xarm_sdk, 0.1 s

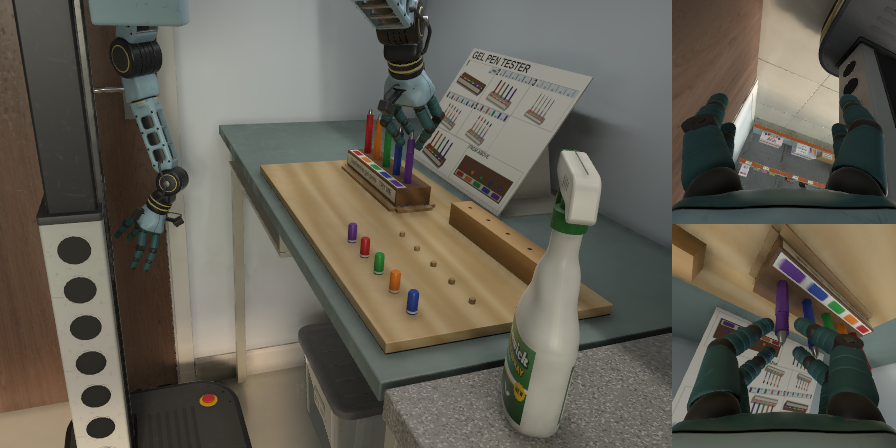R 500 -220 1058, 33 25 -91, -61 79 0, 20, tips 19 -18 131, 19 18 131, -19 18 131, -19 -18 131. L -20 283 643, -51 8 -86, 27 -93 -25, 112, tips 19 66 131, 19 -66 131, -19 -66 131, -19 66 131. Base. Camera 15 -1149 1323, 32 86 -40, 94 -32 5
right.set_servo_cartesian([499.6, -220.4, 1058.1, -179.8, 24.5, -142.4])
right.set_gripper_position(153)
right.move_thumb(18.6, -17.9, 131.1)
right.move_index(18.6, 18.3, 131.3)
right.move_middle(-18.6, 17.7, 130.9)
right.move_ring(-18.6, -18.0, 131.5)
left.set_servo_cartesian([-20.1, 283.0, 642.7, -163.8, 26.7, 23.3])
left.set_gripper_position(850)
left.move_thumb(18.6, 66.1, 131.1)
left.move_index(18.6, -66.1, 131.0)
left.move_middle(-18.6, -66.1, 131.0)
left.move_ring(-18.6, 66.1, 131.0)
base.move(0.0, 0.0, 0.0)

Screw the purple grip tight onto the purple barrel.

right.set_servo_cartesian([500.7, -217.8, 1059.7, -180.2, 25.4, -129.5])
right.set_gripper_position(76)
right.move_thumb(18.6, -12.9, 131.1)
right.move_index(18.6, 12.3, 131.3)
right.move_middle(-18.6, 12.7, 130.9)
right.move_ring(-18.6, -12.0, 131.5)
left.set_servo_cartesian([-20.1, 283.3, 642.6, -163.8, 26.6, 23.3])
base.move(0.0, 0.1, 0.0)
